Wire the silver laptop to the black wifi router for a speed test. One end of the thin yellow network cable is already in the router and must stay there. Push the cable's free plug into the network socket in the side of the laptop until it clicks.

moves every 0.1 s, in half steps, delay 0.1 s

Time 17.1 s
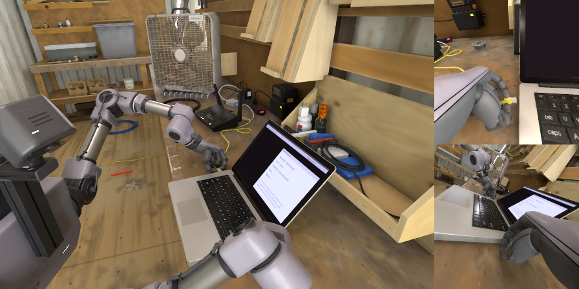C527 R522631359489593536524467591005t515537624i521557625m505557626r488558622l469559610e453631321 L500635456524589462426492434002t514467608i522444610m505455563r488458556l472460551e398577494

hold
hold
hold
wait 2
Lt506480490i499520486r500499499
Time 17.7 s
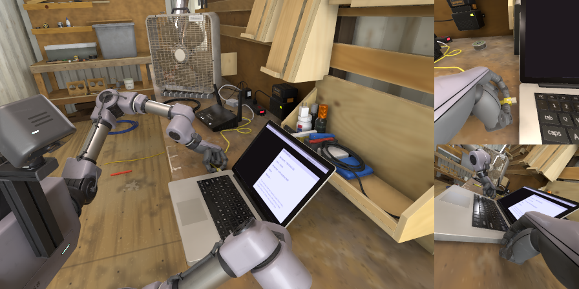C527 R522631359489593536524467591005t515537624i521557625m505557626r488558622l469559610e453631321 L500635456524589462426492434002t513467608i522444610m505455563r488458556l472460551e398577494

hold
hold
hold
hold
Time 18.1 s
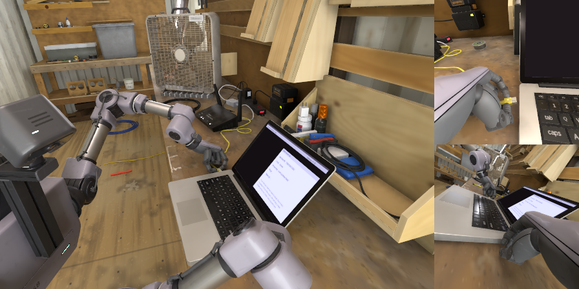C527 R522631359489593536524467591005t515537624i521557625m505557626r488558622l469559610e453631321 L500635456524589462426492434002t514467608i522444611m505455563r488457555l472460551e398577494

hold
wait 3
L500500496
L499500492500498500500
hold
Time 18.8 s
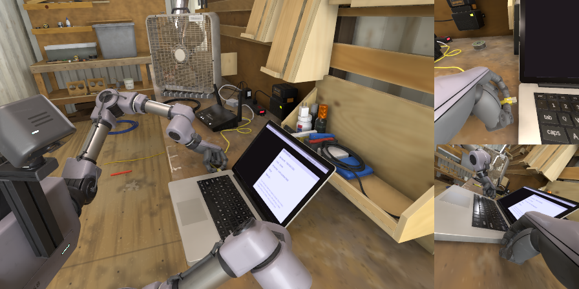C527 R522631359489593536524467591005t515537624i521557625m505557626r488558622l469559610e453631321 L500635455524589462426492434002t515467608i522444611m505455563r488457555l472460551e398577493

L498504496
L496506496
R498500500 L496504496502502500500
L498504496508510503500
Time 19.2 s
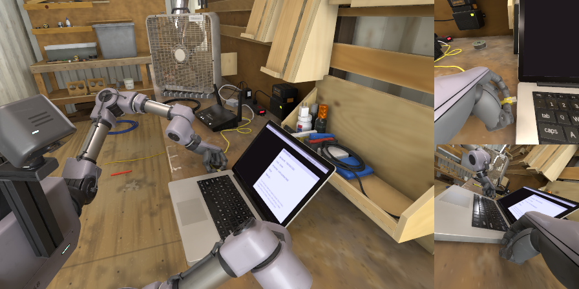C527 R522631360489593536524467591005t515537624i521557625m505557626r488558622l469559610e453631321 L500636455525589462426492433002t515467608i522444611m505455563r488457555l472460551e398576493

L500502496517518509500
L504500496521522510500
L506498496523524508500
L504498496521524506500
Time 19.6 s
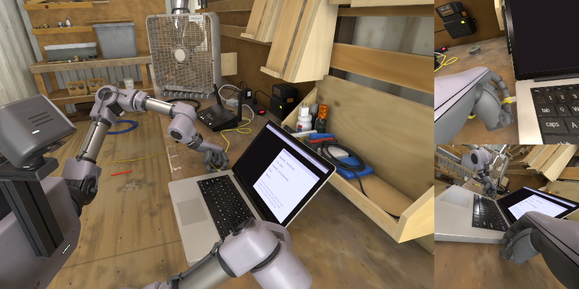C527 R522631360489593536524467591005t515537624i521557625m505557626r488558622l469559610e453631321 L500635455516594471419496442002t515467608i522444611m505455563r488457555l472460551e400572489

L504500496519522507500
L504500494518518505500
L503500492514514503500
L503500492502502502500
